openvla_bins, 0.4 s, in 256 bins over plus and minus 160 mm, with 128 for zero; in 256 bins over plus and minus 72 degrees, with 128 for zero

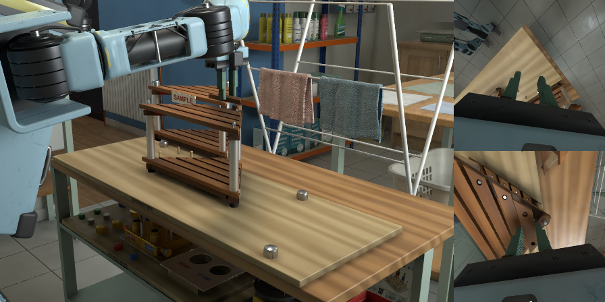R 1 -150 1417, 1 96 28, 74 -20 64, 25. L -431 -241 1617, 1 96 29, 22 -28 93, 35. Base. Camera 510, 0 -96 -29

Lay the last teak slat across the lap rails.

129 142 133 128 128 128 0 128 128 128 128 128 128 82 128 128 128
